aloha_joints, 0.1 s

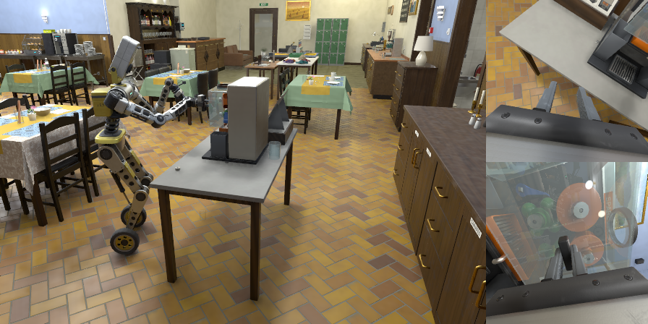R joints 55 -11 -46 62 -51 -72 -19, 681 -31 342, 92 -39 0, 0 0 100, 16. L joints 32 21 3 125 24 -115 10, 482 289 286, 64 0 -77, -1 -100 0, 39. Torso joints 407. Base. Camera 601 -2385 856, 11 92 -38, 99 -12 0
[0.551, 0.360, 0.060, 2.179, 0.411, -2.013, 0.170, 0.36, 0.966, -0.188, -0.801, 1.087, -0.894, -1.261, -0.334, 0.14, 0.407, 0.000, 0.000, 0.000]

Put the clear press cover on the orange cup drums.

[0.550, 0.360, 0.062, 2.182, 0.411, -2.014, 0.170, 0.36, 0.977, -0.191, -0.799, 1.064, -0.905, -1.251, -0.316, 0.00, 0.407, 0.000, 0.000, 0.000]
